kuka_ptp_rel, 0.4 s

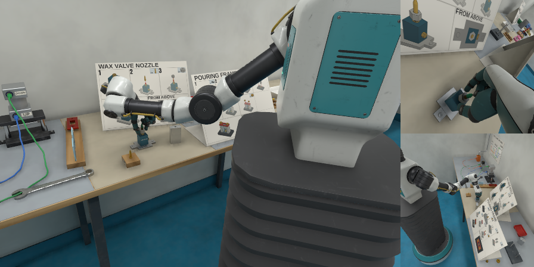R joints 41 -1 47 -36 -100 109, 533 -327 894, 0 -1 -100, -35 -94 0, 15, tips 15 26 124, 15 68 125, 7 43 74, -10 40 66, -21 39 59. Torso joints 436. Base. Camera 130 533 1382, 17 -87 -47, -97 -22 5

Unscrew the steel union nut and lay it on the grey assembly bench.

PTP_REL {A1 0.18, A2 0.00, A3 -0.29, A4 0.00, A5 0.06, A6 0.05}
GRIP(8.7)
SET_thumb({thumb_x 0.2, thumb_y 4.2, thumb_z 0.0})
SET_index({index_x 0.1, index_y -4.7, index_z 0.1})
